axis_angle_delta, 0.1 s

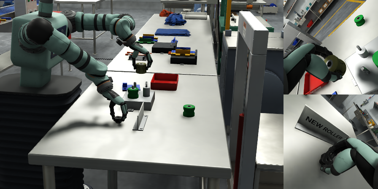R 465 -362 20, 1 0 -100, 88 -48 1, 27, tips 13 18 104, 20 58 105, 5 57 105. L 510 -53 151, 0 0 -100, -99 -16 0, 40, tips 12 -12 105, 21 -63 106, 6 -64 105. Base. Camera 776 -1846 603, -14 94 -31, 99 15 1

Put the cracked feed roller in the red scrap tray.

right position: 0.0 0.0 -0.1; rotation: 0.23 0.95 0.21 0.1; gripper: 1.2; thumb: 0.1 2.1 -0.6; index: -0.1 -1.2 -0.3; middle: 0.0 -0.8 -0.3
left position: 1.9 4.7 -0.2; rotation: 0.25 0.24 0.94 0.3; gripper: 2.5; thumb: 0.3 -2.5 -0.6; index: -0.2 1.3 -0.3; middle: -0.1 1.3 -0.4
base: 0.0 0.0 0.0
